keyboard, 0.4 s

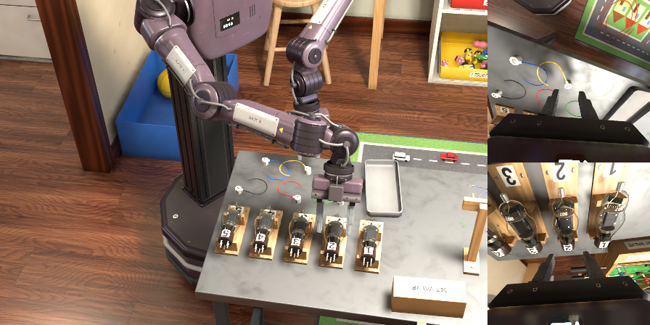R 139 1276 1131, -10 87 -49, 98 0 -20, 55. L 100 1322 1438, 1 96 -26, 100 0 6, 38. Camera 1383, -4 68 73, 100 5 0

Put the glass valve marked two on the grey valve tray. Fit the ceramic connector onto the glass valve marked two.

R> a3 f35 s10 L> a1 f29 s4
